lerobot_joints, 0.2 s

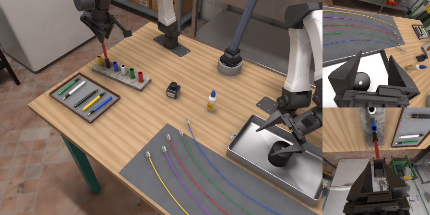R joints -2 6 88 76 113 64, 378 -340 166, 15 -40 -91, 93 37 -1, 32. L joints -54 -28 151 47 35 120, 297 352 123, 73 -40 -56, -32 -92 24, 75. Camera 794 491 766, -42 -51 -75, -75 66 -3
{"right_j1.pos": -1.8, "right_j2.pos": 5.6, "right_j3.pos": 88.1, "right_j4.pos": 76.1, "right_j5.pos": 113.1, "right_j6.pos": 64.1, "right_grip.pos": 43, "left_j1.pos": -54.2, "left_j2.pos": -28.2, "left_j3.pos": 150.8, "left_j4.pos": 46.9, "left_j5.pos": 34.6, "left_j6.pos": 119.6, "left_grip.pos": 100}

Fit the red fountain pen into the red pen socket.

{"right_j1.pos": 1.8, "right_j2.pos": 3.4, "right_j3.pos": 91.5, "right_j4.pos": 73.9, "right_j5.pos": 113.0, "right_j6.pos": 63.1, "right_grip.pos": 43, "left_j1.pos": -54.2, "left_j2.pos": -28.2, "left_j3.pos": 150.8, "left_j4.pos": 46.9, "left_j5.pos": 34.6, "left_j6.pos": 119.6, "left_grip.pos": 100}
